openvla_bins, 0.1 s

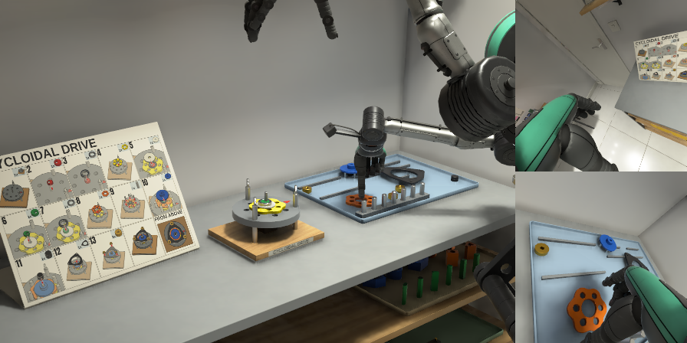R 264 36 2043, -1 94 33, 12 -33 94, 64, tips 15 -8 124, 15 99 126, 6 43 74, -10 40 66, -21 39 59. L 52 -208 1198, 0 94 33, 100 -1 2, 96, tips 15 12 123, 21 -106 124, 4 -106 125, -13 -107 122, -28 -104 102. Base. Camera 1572, 0 -94 -34

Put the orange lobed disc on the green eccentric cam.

128 132 130 128 128 128 171 128 128 128 128 128 128 128 128 128 128 128 128 128 128 128 128 128 128 128 128 128 255 128 128 128 128 128 128 128 128 128 128 128 128 128 128 128 128 128 128
